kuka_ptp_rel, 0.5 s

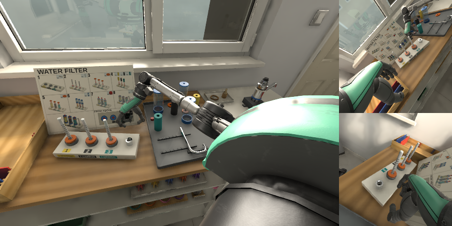R joints 50 39 -30 60 87 -90 -55, 523 -289 69, -29 10 -95, 44 90 -4, 31, tips 16 15 108, 16 79 109, 6 43 75, -10 40 66, -21 39 60. L joints -51 124 57 105 118 -47 -16, 496 154 262, -1 0 -100, -58 81 0, 50, tips 15 -14 124, 21 -79 125, 4 -79 125, -12 -80 122, -27 -82 109. Torso joints 296. Base. Head -45 37. Camera 93 -62 542, 52 -57 -64, -71 -70 5

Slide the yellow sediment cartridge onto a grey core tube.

R: GRIP(96.0)
R: SET_thumb({thumb_x -1.6, thumb_y -25.2, thumb_z 12.4})
R: SET_index({index_x 7.8, index_y 24.9, index_z 11.1})
R: SET_middle({middle_x 0.4, middle_y 61.6, middle_z 46.9})
L: GRIP(50.2)
